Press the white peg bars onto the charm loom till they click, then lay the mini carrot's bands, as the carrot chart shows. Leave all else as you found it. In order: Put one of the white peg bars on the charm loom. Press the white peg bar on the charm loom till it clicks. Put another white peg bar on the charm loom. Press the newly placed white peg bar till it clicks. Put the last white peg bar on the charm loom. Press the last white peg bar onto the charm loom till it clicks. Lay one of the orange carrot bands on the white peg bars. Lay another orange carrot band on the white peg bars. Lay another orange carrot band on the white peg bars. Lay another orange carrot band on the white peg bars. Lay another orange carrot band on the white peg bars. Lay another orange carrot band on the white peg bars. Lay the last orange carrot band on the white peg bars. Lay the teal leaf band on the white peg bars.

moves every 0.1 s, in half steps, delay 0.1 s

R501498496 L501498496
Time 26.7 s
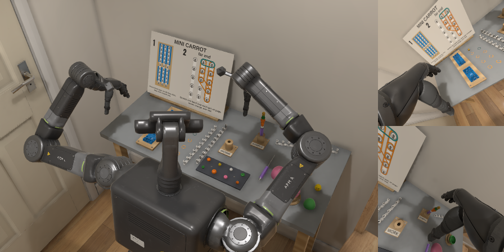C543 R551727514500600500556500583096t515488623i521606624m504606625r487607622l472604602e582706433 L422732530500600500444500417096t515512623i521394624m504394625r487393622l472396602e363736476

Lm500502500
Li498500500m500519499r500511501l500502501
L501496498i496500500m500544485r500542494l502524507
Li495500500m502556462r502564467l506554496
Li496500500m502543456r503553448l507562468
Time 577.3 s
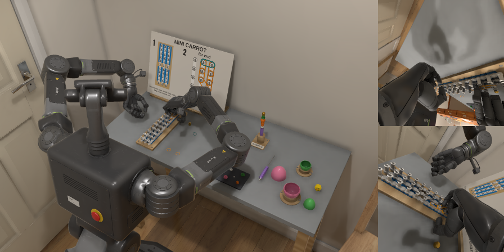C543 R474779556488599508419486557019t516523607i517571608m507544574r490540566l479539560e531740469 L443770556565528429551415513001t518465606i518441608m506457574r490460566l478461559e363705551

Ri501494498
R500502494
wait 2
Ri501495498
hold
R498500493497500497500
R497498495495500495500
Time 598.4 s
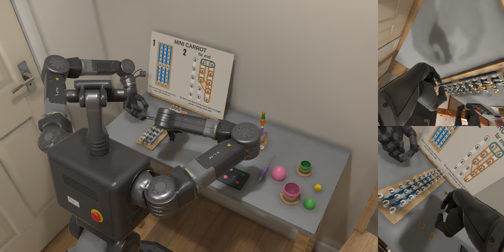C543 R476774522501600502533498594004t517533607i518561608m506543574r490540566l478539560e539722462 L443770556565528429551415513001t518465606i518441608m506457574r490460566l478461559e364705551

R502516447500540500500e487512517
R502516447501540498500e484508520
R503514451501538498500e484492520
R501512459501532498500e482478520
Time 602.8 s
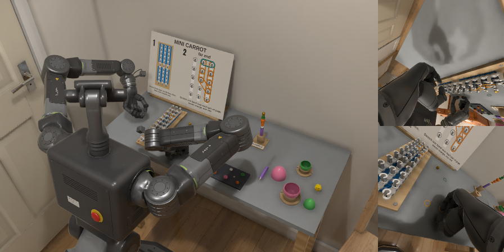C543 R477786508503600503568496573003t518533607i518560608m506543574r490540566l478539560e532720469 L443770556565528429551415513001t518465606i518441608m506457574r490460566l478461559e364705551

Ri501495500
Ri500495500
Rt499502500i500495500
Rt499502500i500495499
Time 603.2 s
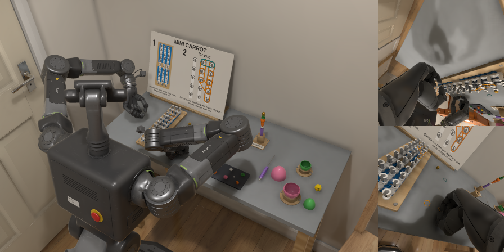C543 R477786508503600503568496573000t518537607i519554608m506543574r490540566l478539560e532720469 L443770556565528429551415513001t518465606i518441608m506457574r490460566l478461559e364705551

Rt500504500i501495499
Rt500505500
Ri500498500
Rt500505500i500500499
Rt500505499i500500499
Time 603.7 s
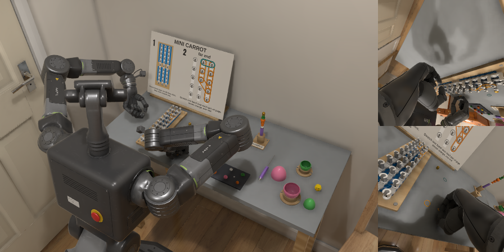C543 R477786508503600503568496573000t518541607i519551608m506543574r490540566l478539560e532720469 L443770556565528429551415513001t518465606i518441608m506457574r490460566l478461559e364705551

Rt500502498i500497498
Rt501503497i501494497m500500497r500500497l501500497
Rt500504497i501493497
Rm500500497r500500497
Rm500500497r500500497l501501497
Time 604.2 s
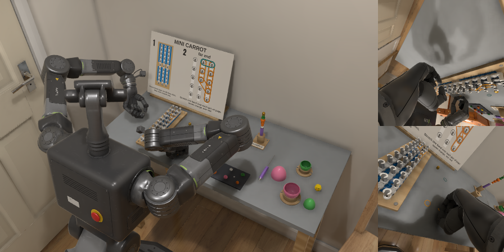C543 R477787508503600503568496573000t518541606i519551608m506543572r490540564l479539558e532720469 L443770556565528429551415513001t518465606i518441608m506457574r490460566l478461559e364705551

Rt501505497m500500497
Rm500500497r500500497
Rm500500497r500500497l500500498
Rm500500497l500500498
Rm500500497r500501497l500500498
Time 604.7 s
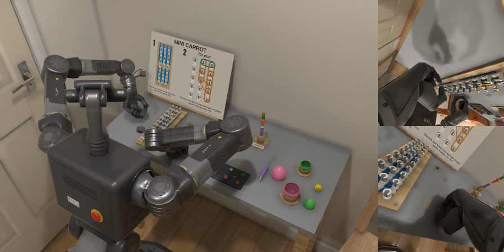C543 R477787508503600503568496573000t518541606i519551608m506544568r490540560l479540554e532720469 L443770556565528429551415513001t518465606i518441608m506457574r490460566l478461559e364705551

Rm500500497l500501498
Rm500501498
Rm500501498r500501499
Rt500504497i501495497m500501499r500501499l500501499
R501496496t500504498i501496498r499502500
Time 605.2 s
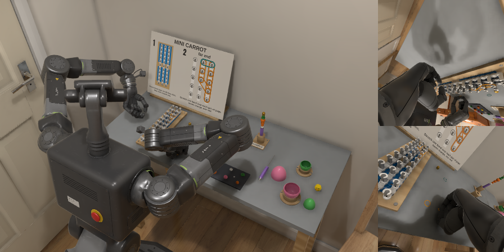C543 R477787508503600503568496573000t518541606i519551608m506545563r490541557l478541552e532720469 L443770556565528429551415513001t518465606i518441608m506457574r490460566l478461559e364705551

R501490496t501503498m500500502l500500501
R501482498t500503499r500500502
R499476498i500497499m500499503r500499502l501499503
R501464498t500502499m500499503r500499503
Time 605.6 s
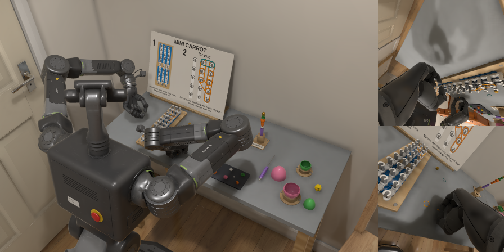C543 R477785508502600503568496573000t518541607i520551608m506545565r490542558l478541552e532719469 L443770556565528429551415513001t518465606i518441608m506457574r490460566l478461559e364705551

R501454498l501499502
R501452498m500500503e500464492
R499456498r500500501l500499501e500454492
R501470498e498464493
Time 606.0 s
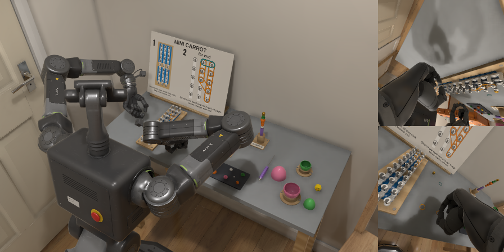C543 R477776508503600503568496573000t518541607i519551608m507543568r490541560l479540555e533714468 L443770556565528429551415513001t518465606i518441608m506457574r490460566l478461559e364705551

Rr500500501l500500501
Rm500500501
hold
Ri500498499
hold
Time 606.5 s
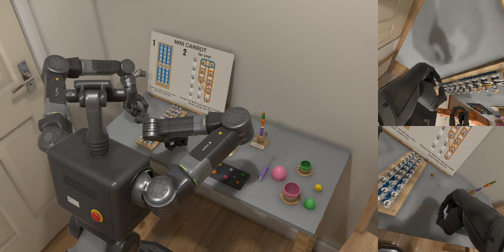C543 R477774508502600503568496573000t518541607i519551608m507543569r490541562l479540556e532710467 L443770556565528429551415513001t518465606i518441608m506457574r490460566l478461559e364705551

Rr500499501l501500501
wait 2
R501498511
R502498523
R502498532
R502498532
R502496532
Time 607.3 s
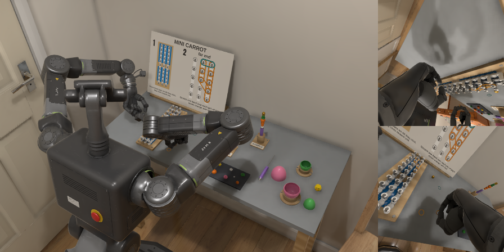C543 R477774512503600502568497573000t518541607i519551608m507543569r490540562l479540556e532710468 L443770556565528429551415513001t518465606i518441608m506457574r490460566l478461559e364705551

R502496530
R502498532
R502498532499500502500
R502498530
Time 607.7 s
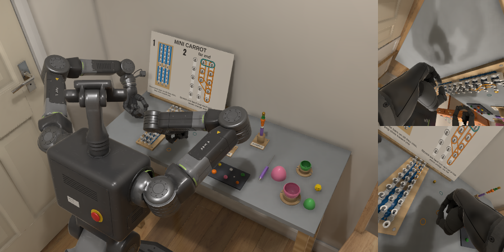C543 R477774518502600502568497573000t518541607i519551608m507543569r490540562l479540556e530711469 L443770556565528429551415513001t518465606i518441608m506457574r490460566l478461559e364705551

R502498530e492498508
R502498530e489496509
R502498532
R502496532
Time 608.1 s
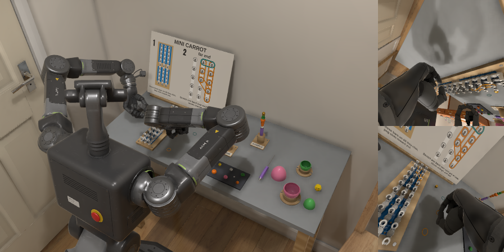C543 R477774525502600502568498573000t518541607i519551608m507543569r490540562l479540556e529711471 L443770556565528429551415513001t518465606i518441608m506457574r490460566l478461559e364705551

R502498532
R502496530
R502498530
R502498532
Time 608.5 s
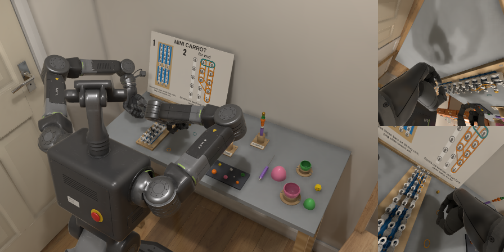C543 R478774532502600502568498573000t518541607i519551608m507543569r490540562l479540556e527711473 L443770556565528429551415513001t518465606i518441608m506457574r490460566l478461559e364705551

R502498532
R502498530499500502500
R502498530
R502498530
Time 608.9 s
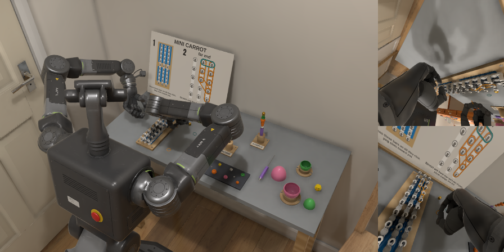C543 R478774538501600501568498573000t518541607i519551608m507543569r490540562l479540556e525712475 L443770556565528429551415513001t518465606i518441608m506457574r490460566l478461559e364705551

R502496532
R502496532e484498512
R502498532
R504498530
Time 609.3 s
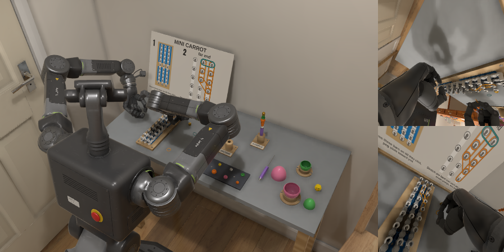C543 R478774545501600501568499573000t518541607i519551608m507543569r490540562l479540556e522713477 L443770556565528429551415513001t518465606i518441608m506457574r490460566l478461559e364705551

R502498530
R502496532
R502496532500500500500
R502496532
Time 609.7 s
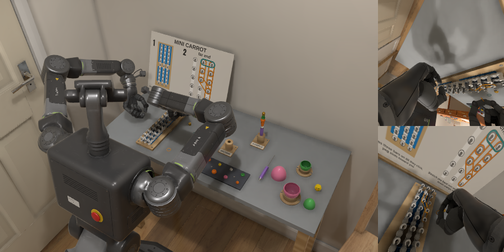C543 R478774552501600501568499573000t518541607i519551608m507543569r490540562l479540556e519713479 L443770556565528429551415513001t518465606i518441608m506457574r490460566l478461559e364705551

R502498530
R502498530
R502498532
R502498532
